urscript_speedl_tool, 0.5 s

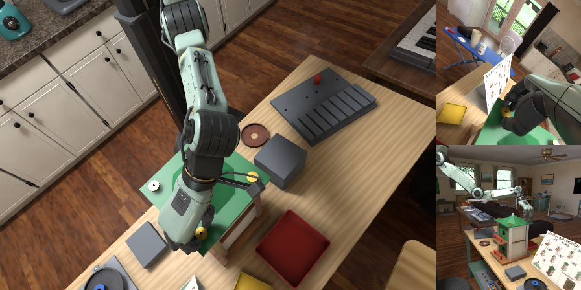R -142 574 127, 0 100 0, -71 0 -71, 21, tips 13 35 148, 31 75 150, 7 76 150, -14 51 68. Base. Camera 915, -15 85 51, 98 18 0

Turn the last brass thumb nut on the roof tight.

speedl(in_tool([0.000, 0.000, 0.000, 0.00, 0.00, 0.00]), a=5)
rq_move(188)
set_thumb([0.011, -0.008, 0.000])
set_index([0.000, 0.009, 0.000])
set_middle([0.000, 0.006, 0.000])
set_ring([-0.001, -0.004, 0.021])
set_base([0.000, 0.000, 0.000])
